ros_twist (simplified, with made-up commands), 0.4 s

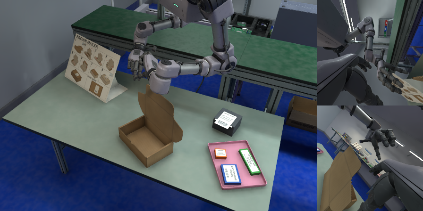R 203 -79 287, 32 37 -87, 42 77 48, 96, tips 15 -12 123, 26 105 124, 5 106 125, -11 40 66, -27 38 60. L 221 -2 395, 34 -82 -47, 66 56 -50, 87, tips 15 4 125, 25 -97 126, 5 -98 125, -11 -40 66, -27 -37 60. Base. Camera 675 1014 1112, -36 -67 -65, -88 47 1

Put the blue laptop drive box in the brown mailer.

right_twist: {linear: {x: 0.000, y: 0.000, z: 0.000}, angular: {x: 0.00, y: 0.00, z: 0.00}}
right_gripper: {position: 0.096}
right_thumb: {thumb_x: 0.000, thumb_y: 0.000, thumb_z: 0.000}
right_index: {index_x: 0.000, index_y: 0.000, index_z: 0.000}
right_middle: {middle_x: 0.000, middle_y: 0.000, middle_z: 0.000}
right_ring: {ring_x: 0.000, ring_y: 0.000, ring_z: 0.000}
right_little: {little_x: 0.000, little_y: 0.000, little_z: 0.000}
left_twist: {linear: {x: 0.000, y: 0.000, z: 0.000}, angular: {x: 0.00, y: 0.00, z: 0.00}}
left_gripper: {position: 0.087}
left_thumb: {thumb_x: 0.000, thumb_y: 0.000, thumb_z: 0.000}
left_index: {index_x: 0.000, index_y: 0.000, index_z: 0.000}
left_middle: {middle_x: 0.000, middle_y: 0.000, middle_z: 0.000}
left_ring: {ring_x: 0.000, ring_y: 0.000, ring_z: 0.000}
left_little: {little_x: 0.000, little_y: 0.000, little_z: 0.000}
cmd_vel: {linear: {x: -0.171, y: 0.031}, angular: {z: -0.638}}
